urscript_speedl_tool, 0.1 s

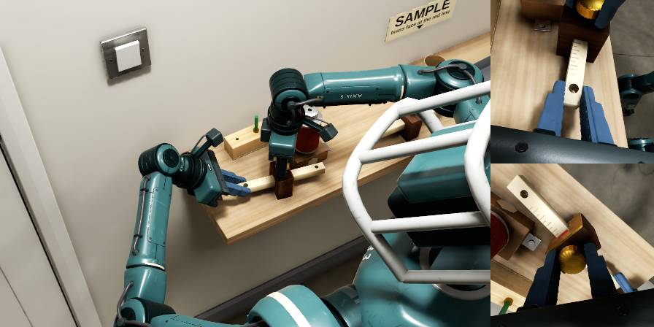R 81 1003 844, 0 100 2, -17 2 -98, 27. L -3 1042 817, 72 65 25, 31 2 -95, 17. Base. Camera 1084, 0 76 64, 100 -1 0

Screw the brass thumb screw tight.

speedl(in_tool([0.000, 0.000, 0.000, 0.00, 0.01, 0.33]), a=5) # right
rq_move(254) # right
speedl(in_tool([0.000, 0.000, 0.000, 0.00, 0.00, 0.00]), a=5) # left
rq_move(254) # left
set_base([0.000, 0.000, 0.00])
